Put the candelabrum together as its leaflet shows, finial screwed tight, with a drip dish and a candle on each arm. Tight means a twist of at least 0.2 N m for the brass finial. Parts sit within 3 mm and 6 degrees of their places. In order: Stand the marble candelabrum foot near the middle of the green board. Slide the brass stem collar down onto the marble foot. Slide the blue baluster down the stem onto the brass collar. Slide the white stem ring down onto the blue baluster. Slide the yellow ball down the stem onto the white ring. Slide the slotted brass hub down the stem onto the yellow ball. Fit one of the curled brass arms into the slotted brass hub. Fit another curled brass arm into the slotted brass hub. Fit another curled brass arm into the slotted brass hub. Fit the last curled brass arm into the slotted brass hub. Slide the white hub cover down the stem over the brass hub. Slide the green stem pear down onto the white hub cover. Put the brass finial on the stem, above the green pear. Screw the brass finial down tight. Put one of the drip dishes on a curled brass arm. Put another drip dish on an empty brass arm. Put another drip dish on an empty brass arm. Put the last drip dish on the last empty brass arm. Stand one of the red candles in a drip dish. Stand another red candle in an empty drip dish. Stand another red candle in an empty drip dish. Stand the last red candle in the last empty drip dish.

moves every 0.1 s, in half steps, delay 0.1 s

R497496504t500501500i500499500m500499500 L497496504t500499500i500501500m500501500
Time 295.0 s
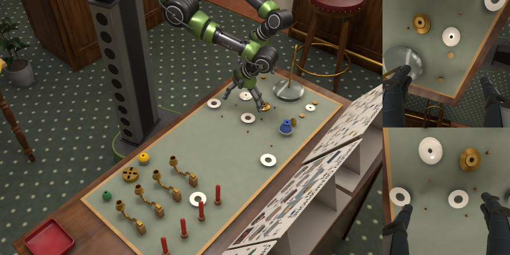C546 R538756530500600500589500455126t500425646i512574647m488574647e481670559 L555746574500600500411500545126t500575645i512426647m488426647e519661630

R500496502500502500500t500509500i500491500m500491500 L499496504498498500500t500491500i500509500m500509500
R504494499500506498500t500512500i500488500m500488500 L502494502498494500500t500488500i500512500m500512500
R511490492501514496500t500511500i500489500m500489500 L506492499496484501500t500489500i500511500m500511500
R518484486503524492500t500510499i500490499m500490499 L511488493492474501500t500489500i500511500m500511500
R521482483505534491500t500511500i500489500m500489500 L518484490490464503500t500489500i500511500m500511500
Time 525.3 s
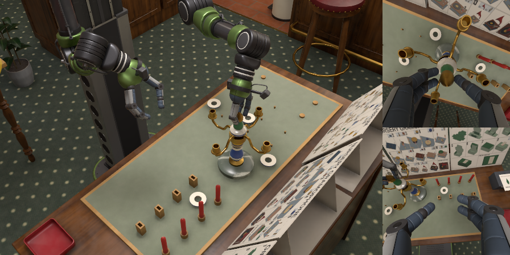C546 R463688450541582461430501428042t500470645i512529647m488529647e393691522 L527713466500600501472501404028t500523645i512478646m488478646e492670558

L500496500496384499500t500501500
L500496502496426499500t500499500i500499500m500500499
L500496502498488498500t500494498i500502499m500502499
L497500504500550498500t500488496i500506498m500506498
L497500504500600498500t500486495i500509497m500509497
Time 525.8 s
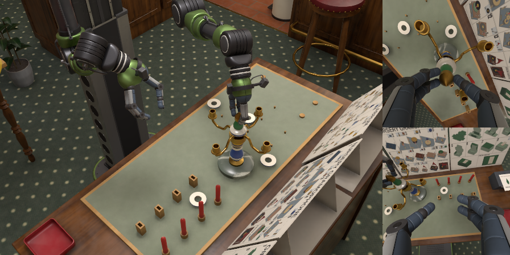C546 R463688450541582461430501428042t500470645i512529647m488529647e393691522 L527713466500600500513500401020t500520645i512482645m488483646e488673561

L497500504500628500500t500488496i500507498
L497498506500642502500
L497498506500648502500m500507498
L497498506498650502500
L497498506499652504500
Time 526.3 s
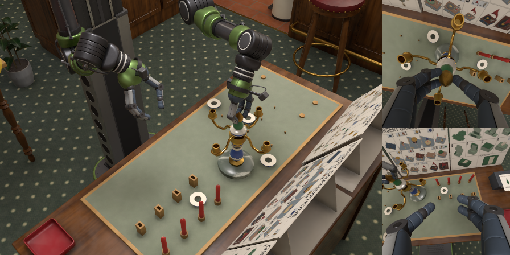C546 R463688450541582461430501428042t500470645i512529647m488529647e393691522 L527713466502600501427502432018t500519645i512483645m488484645e497665553

L497498506499648504500
L497498506501644504500
L497498506499618504500t500494498i500503499m500504499
L497498506499580504500t500499500i500500501m500500501
L497496506500544502500t500502500i500498500m500498500
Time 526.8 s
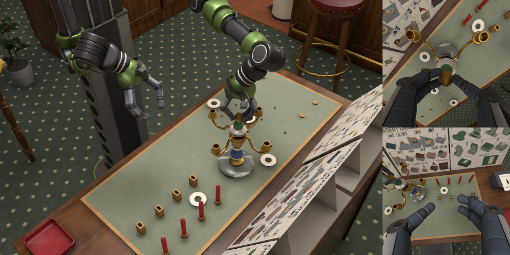C546 R463688450542582460430501428042t500470645i512529647m488529647e393691522 L526713466501600499401501514019t500519645i512483646m488484646e503645540

Lt500503500i500497500m500497500
hold
L497496506
Lm500498500
Lt500501500i500498500m500497500
L497498504500492500500
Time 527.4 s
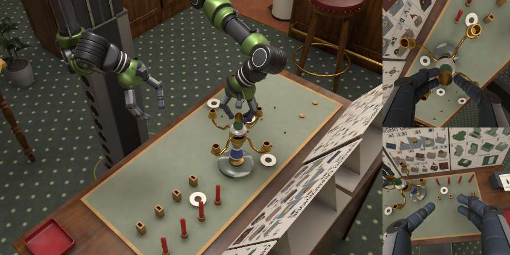C546 R463688450542582461430501428042t500470645i512529647m488529647e393691522 L526713466500600500403501523026t500523645i512479646m488480646e503643538

L499498504500456500500t500501501i500498501m500498501
L499498504500414500500t500501501i500498501m500498501
L499500504500378502500
L499498506500362502500
L497498506498356502500
